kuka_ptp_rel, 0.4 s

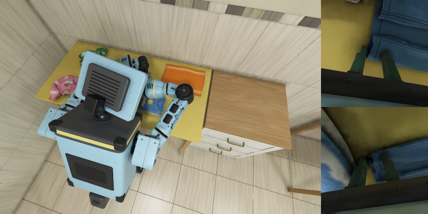R joints 139 24 -104 122 -99 71 -80, 448 -35 839, 26 13 -96, -2 99 13, 31. L joints 129 -3 -96 57 103 -96 -120, 558 -34 845, -15 7 -99, 1 100 6, 31. Torso joints 296. Base. Camera -31 -341 1787, 41 12 -90, 26 -96 -1

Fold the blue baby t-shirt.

R: PTP_REL {A1 -0.10, A2 -0.04, A3 -0.07, A4 0.02, A5 -0.15, A6 -0.04, A7 0.09}
L: PTP_REL {A1 -0.13, A2 -1.69, A3 -0.87, A4 -2.08, A5 -0.63, A6 -0.83, A7 -0.36}
SET_base({forward 0.0, left 0.3, turn_left 0.00})
